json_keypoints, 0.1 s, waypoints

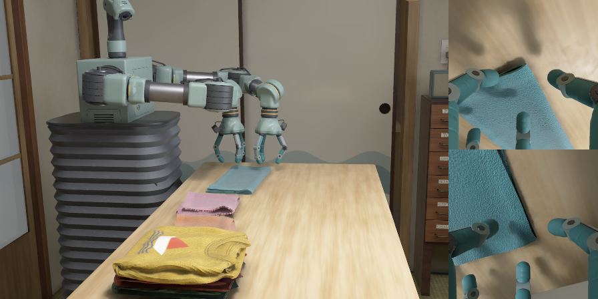R 404 99 866, 5 -9 -99, -54 84 -10, 62, tips 0 -39 147, 34 20 147, -34 20 146. L 528 91 866, -6 -9 -99, 100 -4 -5, 62, tips 0 39 147, 34 -19 147, -34 -20 147. Base. Camera 737 -1786 1290, -19 96 -20, 98 18 -3
{"right": {"points": [397.8, 109.2, 985.3, 426.4, 64.1, 870.3, 382.1, 133.0, 861.7], "thumb": [0.0, -39.1, 146.5], "index": [34.0, 19.6, 146.8], "middle": [-33.9, 19.6, 146.4]}, "left": {"points": [534.8, 100.9, 985.1, 568.7, 88.8, 863.5, 486.9, 92.2, 868.0], "thumb": [0.0, 38.9, 146.8], "index": [33.6, -19.5, 146.8], "middle": [-34.1, -19.6, 147.0]}, "base": [0.0, 0.0, 0.000]}

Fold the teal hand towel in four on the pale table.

{"right": {"points": [396.8, 113.2, 975.4, 428.5, 65.0, 862.4, 383.2, 132.8, 850.8], "thumb": [0.0, -38.9, 146.5], "index": [34.2, 19.6, 146.7], "middle": [-34.0, 19.5, 146.4]}, "left": {"points": [535.0, 98.9, 975.7, 569.2, 86.8, 854.1, 486.9, 90.3, 858.7], "index": [34.2, -19.9, 146.8], "middle": [-34.2, -19.5, 147.0]}, "base": [-0.2, -0.7, 0.000]}
